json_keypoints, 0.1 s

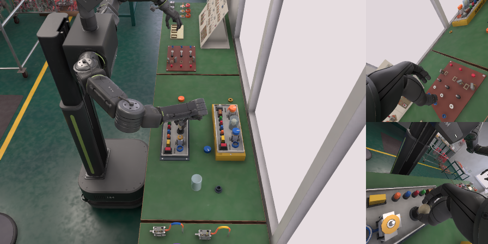R 441 -248 56, -1 0 -100, -61 79 1, 23, tips 13 21 105, 20 57 106, 6 58 105, -8 34 55, -18 33 50. L 393 359 191, 0 0 -100, -97 26 0, 36, tips 13 -15 105, 20 -64 106, 6 -64 105, -9 -34 55, -18 -33 50. Base. Camera 451 -1184 1090, 0 68 -74, 100 1 1
{"right": {"points": [441.8, -248.5, 176.0, 454.4, -265.3, 55.8, 428.0, -230.8, 56.1], "thumb": [12.9, 21.3, 104.7], "index": [20.0, 56.9, 105.6], "middle": [5.7, 57.8, 105.3], "ring": [-8.0, 34.0, 55.1], "little": [-18.2, 32.7, 50.1]}, "left": {"points": [393.5, 358.9, 310.6, 366.2, 366.2, 190.6, 420.6, 351.6, 190.6], "thumb": [12.9, -14.8, 104.6], "index": [19.7, -63.9, 105.7], "middle": [5.7, -63.7, 104.9], "ring": [-8.6, -34.0, 55.2], "little": [-18.0, -33.0, 50.0]}, "base": [0.0, 0.0, 0.000]}

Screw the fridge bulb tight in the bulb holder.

{"right": {"points": [441.9, -249.3, 175.5, 450.7, -263.1, 55.3, 431.7, -234.4, 55.6], "thumb": [12.9, 26.3, 104.7], "index": [20.0, 50.9, 105.6], "middle": [5.7, 52.8, 105.3], "ring": [-8.0, 34.0, 55.2], "little": [-18.1, 32.6, 50.2]}, "left": {"points": [393.2, 358.8, 310.7, 365.9, 366.1, 190.7, 420.6, 351.5, 190.7], "thumb": [12.2, -14.2, 104.6], "ring": [-8.6, -34.3, 55.2], "little": [-17.8, -33.1, 50.1]}}
